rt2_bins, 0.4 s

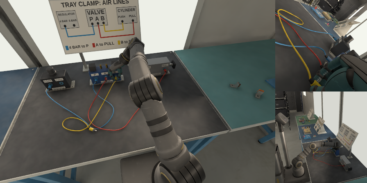R 565 154 57, -1 9 -100, 4 100 9, 8, tips 14 27 104, 19 47 105, 3 48 105. Base. Head -12 49. Camera 16 143 555, 64 -14 -75, -21 -98 0

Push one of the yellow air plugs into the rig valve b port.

0 130 128 129 128 128 128 255 128 128 128 128 128 128 128 128 128 128 128 128 128 128
